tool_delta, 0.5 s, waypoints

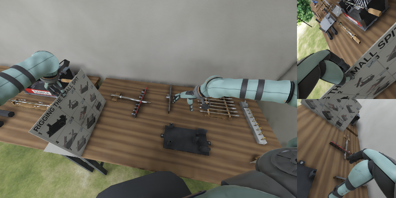R 183 495 401, 0 100 -1, -81 0 58, 81, tips 13 -10 103, 18 89 104, 3 90 105. L -431 435 420, 26 97 -3, 96 -26 -9, 0, tips 13 -33 104, 18 -42 105, 4 -43 105. Base. Camera 717, 0 74 67, 100 0 0

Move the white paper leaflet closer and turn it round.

R500498500500500502500 L500461507500499502500t503477488i498516492m500507496 B500500500
